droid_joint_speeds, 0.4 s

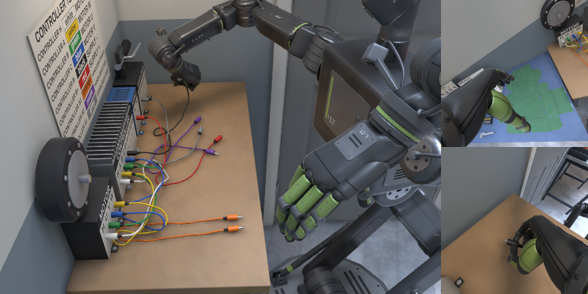R joints 112 70 -126 89 -96 109 21, 369 -551 935, 17 -40 -90, -99 -7 -16, 1, tips 17 34 106, 19 56 108, 7 45 63, -10 41 57, -22 41 51. L joints 23 120 19 117 117 -79 33, 329 333 1232, 0 0 -100, -100 0 0, 96, tips 15 12 123, 21 -106 124, 4 -106 125, -13 -107 122, -28 -104 102. Torso joints 397. Base. Camera 548 653 1634, -19 -76 -63, -97 26 -2

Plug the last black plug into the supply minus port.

[0.08, 0.13, 0.08, 0.49, -0.53, -0.41, -0.80, 1.00, -0.004, -0.022, 0.015, -0.005, 0.022, 0.017, 0.000, 0.002, -0.005, -0.002, 0.005, -0.005, -0.001, 0.003, -0.002, 0.00, 0.00, 0.00, 0.00, 0.00, 0.00, 0.00, 0.00, 0.000, 0.000, 0.000, 0.000, 0.000, 0.000, 0.000, 0.000, 0.000, 0.000, 0.000, 0.000, 0.000, 0.000, 0.000, 0.000, 0.000, 0.000, 0.000]
